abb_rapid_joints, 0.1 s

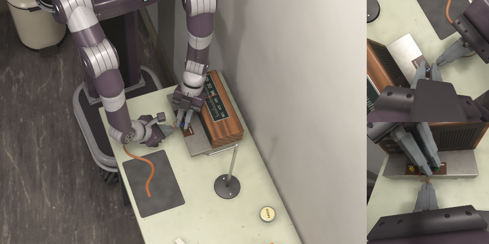R joints -5 81 22 62 74 49 20, 443 8 22, -10 72 -69, 99 13 -1, 1. L joints -11 57 37 87 -32 -30 -2, 450 56 50, 34 -34 -88, -71 -71 0, 15. Torso joints 854. Camera 1291 -375 1782, -43 22 -88, 41 91 3
T_ROB_R: MoveAbsJ [-5.1,81.5,22.0,62.0,74.2,49.1,20.1], vmax, fine, tool0;
T_ROB_R: g_MoveTo 0.9;
T_ROB_L: MoveAbsJ [-10.6,56.7,37.4,87.4,-32.4,-29.8,-2.3], vmax, fine, tool0;
T_ROB_L: g_MoveTo 15.5;
Set_torso [853.8];

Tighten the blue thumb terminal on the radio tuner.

T_ROB_R: MoveAbsJ [-5.0,81.5,22.1,62.0,74.2,49.1,20.0], vmax, fine, tool0;
T_ROB_R: g_MoveTo 0.0;
T_ROB_L: MoveAbsJ [-16.5,54.4,41.2,87.3,-8.4,-31.6,-1.5], vmax, fine, tool0;
